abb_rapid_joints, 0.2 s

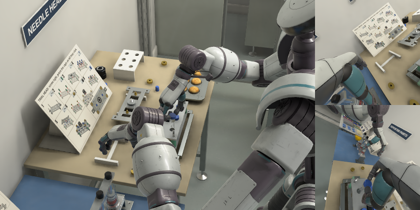R joints 32 37 -28 131 56 -82 -7, 490 -74 164, 4 3 -100, 48 88 5, 11, tips 24 35 133, 26 78 135, 9 55 79. L joints 45 48 -43 127 33 -87 51, 588 174 164, 0 1 -100, -100 7 0, 119, tips 22 14 152, 30 -130 153, 6 -130 155. Torso joints 554. Base. Camera 41 1201 1349, 28 -72 -64, -94 -35 -3
T_ROB_R: MoveAbsJ [32.0,37.0,-28.3,130.8,56.2,-82.5,-7.3], vmax, fine, tool0;
T_ROB_R: g_MoveTo 11.1;
T_ROB_R: Set_thumb [24.1,35.2,133.0];
T_ROB_R: Set_index [26.2,78.0,135.4];
T_ROB_R: Set_middle [8.7,55.5,78.8];
T_ROB_L: MoveAbsJ [45.3,47.9,-43.2,127.0,32.6,-87.0,50.7], vmax, fine, tool0;
T_ROB_L: g_MoveTo 119.0;
T_ROB_L: Set_thumb [22.0,14.1,151.8];
T_ROB_L: Set_index [29.7,-130.1,153.0];
T_ROB_L: Set_middle [5.8,-130.5,155.0];
Set_torso [554.4];
Set_base [0.0,0.0,0.0];

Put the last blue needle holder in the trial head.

T_ROB_R: MoveAbsJ [31.6,37.1,-28.4,130.5,55.9,-82.0,-7.7], vmax, fine, tool0;
T_ROB_R: g_MoveTo 0.0;
T_ROB_R: Set_thumb [24.4,39.9,131.2];
T_ROB_R: Set_index [27.3,71.5,133.0];
T_ROB_R: Set_middle [8.7,55.7,79.6];
T_ROB_L: Set_thumb [22.0,14.2,151.9];
T_ROB_L: Set_index [30.1,-130.0,154.0];
T_ROB_L: Set_middle [5.9,-131.2,154.9];
Set_base [0.0,-0.1,0.0];
